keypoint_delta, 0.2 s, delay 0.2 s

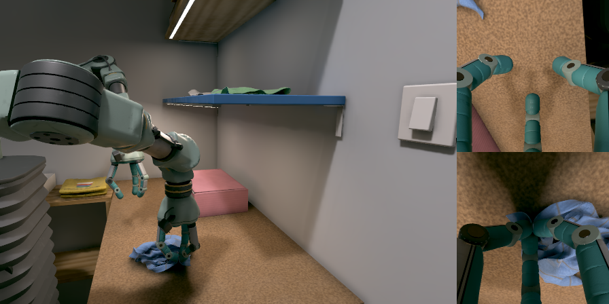R -109 350 607, 0 100 1, -79 -1 61, 0, tips 0 -9 142, 8 4 143, -6 -1 142. L -287 266 817, 10 99 -12, -84 2 -55, 48, tips 0 32 146, 28 -16 147, -28 -16 147. Base. Camera 385, 0 17 99, 100 -1 0

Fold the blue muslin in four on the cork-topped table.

R468459499518499504503500513t500514492i478488484m520493485 L493496505496501498504501503t500500500i500500500m500500500 B500500500
